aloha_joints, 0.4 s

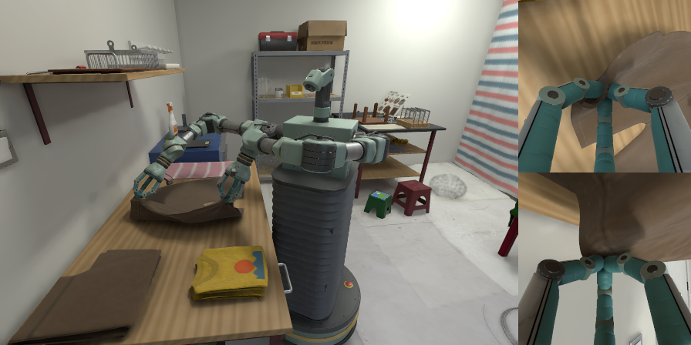R joints 60 99 -74 105 -129 34 151, 473 -624 885, 77 -17 -62, 49 78 39, 0, tips 0 -9 144, 6 3 142, -6 4 142. L joints 100 -16 -90 101 -143 99 43, 389 -243 917, 44 -28 -85, 57 -64 51, 3, tips 0 9 143, 10 -4 142, -7 -4 142. Torso joints 253. Base. Camera 1068 259 1379, -81 -43 -39, -46 89 -1
[1.743, -0.273, -1.572, 1.763, -2.503, 1.736, 0.749, 0.02, 0.000, 0.009, 0.143, 0.010, -0.004, 0.142, -0.007, -0.004, 0.142, 1.048, 1.734, -1.283, 1.839, -2.253, 0.594, 2.636, 0.00, 0.000, -0.009, 0.144, 0.006, 0.003, 0.142, -0.006, 0.004, 0.142, 0.253, 0.000, 0.000, 0.000]

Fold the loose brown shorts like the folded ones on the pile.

[1.789, -0.296, -1.564, 1.815, -2.561, 1.762, 0.820, 0.07, 0.000, -0.008, 0.132, -0.014, 0.007, 0.125, 0.014, 0.008, 0.125, 1.113, 1.795, -1.406, 1.887, -2.446, 0.447, 2.884, 0.09, 0.000, 0.009, 0.132, -0.016, -0.009, 0.125, 0.015, -0.009, 0.125, 0.253, 0.000, 0.000, 0.000]
